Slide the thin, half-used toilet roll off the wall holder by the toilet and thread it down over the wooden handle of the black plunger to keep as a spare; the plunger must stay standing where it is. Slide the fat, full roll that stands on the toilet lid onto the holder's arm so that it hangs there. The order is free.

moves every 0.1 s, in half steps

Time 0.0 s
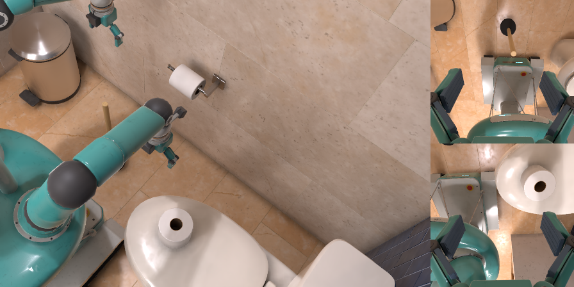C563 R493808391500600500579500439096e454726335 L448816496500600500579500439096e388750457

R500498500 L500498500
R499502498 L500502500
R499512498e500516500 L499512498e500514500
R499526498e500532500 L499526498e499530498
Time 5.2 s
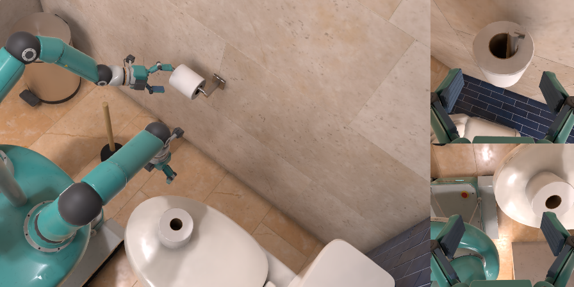C563 R493838391500600500579500439096e454756335 L500859487594527520522406525096e395792462

L516500505496484501500
hold
L503496500
hold
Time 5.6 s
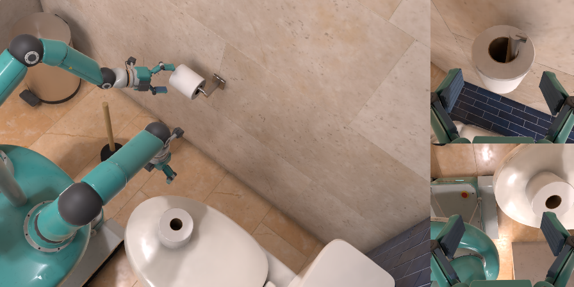C563 R493838391500600500579500439096e454756335 L501860487593528524521406527096e398793460

hold
hold
hold
L497496500
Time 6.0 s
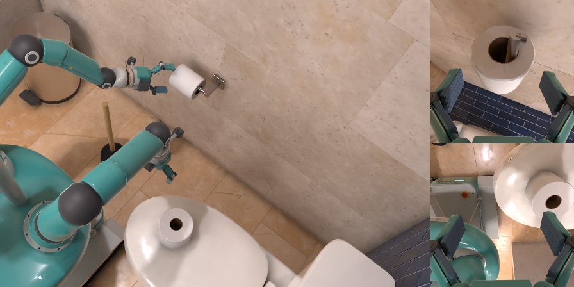C563 R493838391500600500579500439096e454756335 L501860487593528524521406527096e398793460

L497494500
hold
hold
hold
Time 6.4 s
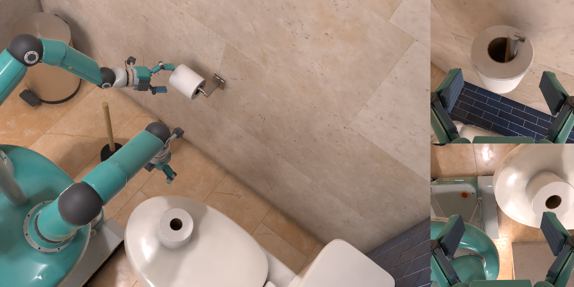C563 R493838391500600500579500439096e454756335 L501859487593528524521406527096e397792460

L508500501
L521504504
L535508509
L544512511
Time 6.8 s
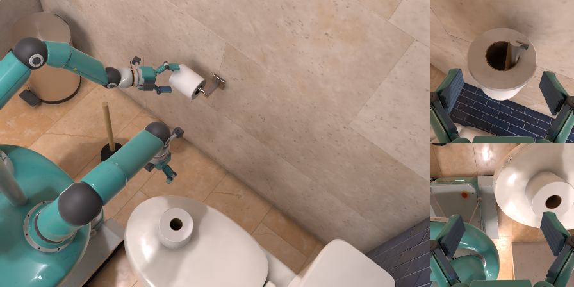C563 R493838391500600500579500439096e454756335 L507861489593528524521406527096e400795460

L547512512500498500500
L546510510
L533506507
L521504504
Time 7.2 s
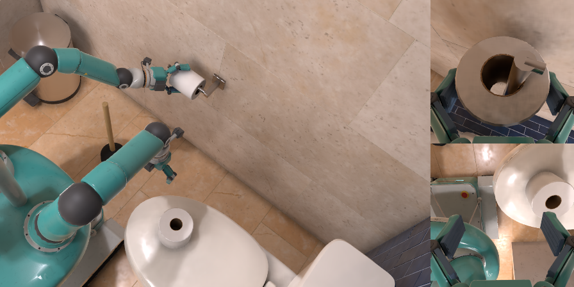C563 R493838391500600500579500439096e454756335 L515864491593528525521406527096e406803459

hold
hold
hold
L500496500500500500477
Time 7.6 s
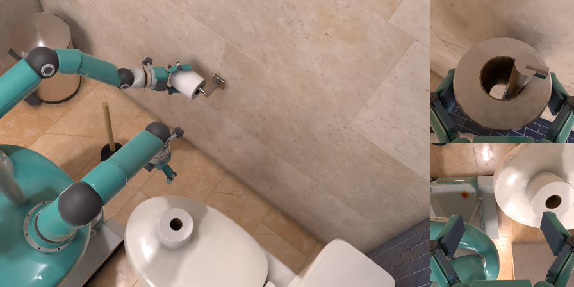C563 R493838391500600500579500439096e454756335 L516864491593528525521406527096e407804458

hold
hold
hold
hold
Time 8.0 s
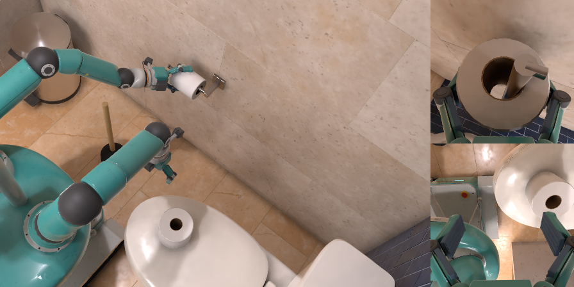C563 R493838391500600500579500439096e454756335 L516864491593528525521406527077e407804458

hold
hold
hold
L497492502500500500497
